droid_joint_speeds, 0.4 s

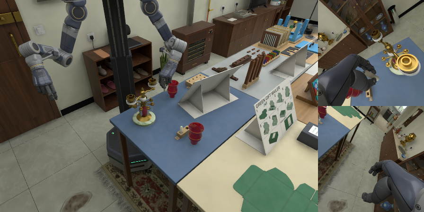R joints 74 32 -47 99 49 -89 -34, 435 -387 307, 1 1 -100, 93 38 1, 60, tips 15 9 124, 24 84 125, 6 84 125, -10 40 66, -21 39 59. L joints 88 30 -84 105 57 -80 -43, 394 214 255, 0 1 -100, -65 76 0, 7, tips 15 -35 124, 24 -57 125, 5 -58 125, -10 -42 56, -22 -42 50. Torso joints 786. Base. Camera 1386 -26 917, -76 16 -63, 20 98 0

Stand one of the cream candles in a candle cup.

[0.00, 0.00, 0.00, 0.00, 0.00, 0.00, 0.00, 0.37, 0.000, 0.000, 0.000, 0.000, 0.000, 0.000, 0.000, 0.000, 0.000, 0.000, 0.000, 0.000, 0.000, 0.000, 0.000, 0.00, 0.12, -0.05, 0.30, 0.36, -0.36, -0.27, 1.00, 0.000, 0.000, 0.000, 0.000, 0.000, 0.000, 0.000, 0.000, 0.000, 0.000, 0.000, 0.000, 0.000, 0.000, 0.000, 0.000, 0.000, 0.000, 0.000]
